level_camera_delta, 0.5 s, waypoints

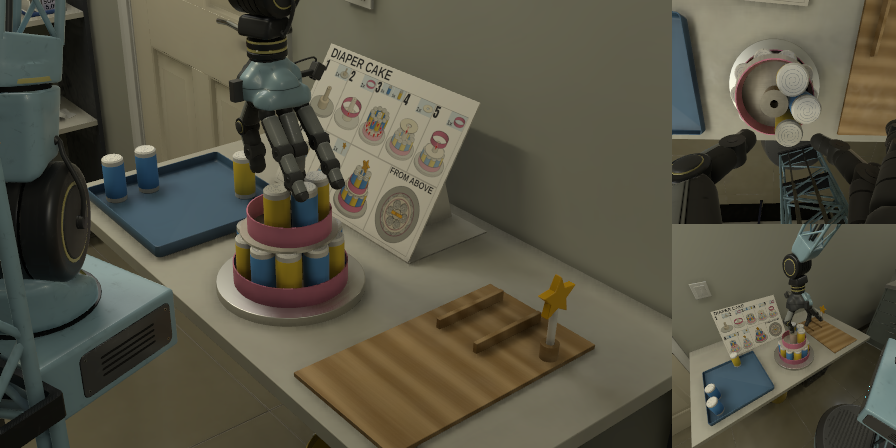R -97 610 1323, 2 100 -5, 60 -6 -80, 68, tips 0 -47 175, 30 121 160, 0 44 178, -30 115 165. Base. Camera 839, 0 47 88, 100 0 0

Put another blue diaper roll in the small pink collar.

R392490649501474500502t500499500i500504497m500501500r500510492 B500500500
